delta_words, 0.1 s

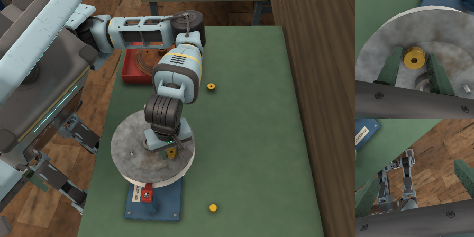R -329 527 144, 0 100 0, -49 0 -87, 110. L -60 732 366, 0 100 0, -94 0 -33, 37. Base. Camera 882, -5 84 55, 100 6 0

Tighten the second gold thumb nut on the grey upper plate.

R right 0 L right 0 ccw 28
